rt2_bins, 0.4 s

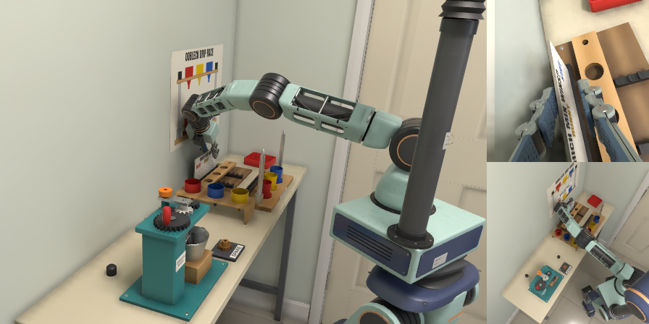R 801 49 96, 43 -51 -74, -82 -57 -8, 28. Camera -479 879 621, 74 -57 -34, -59 -81 7

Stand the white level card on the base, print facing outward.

0 128 128 128 128 128 128 253
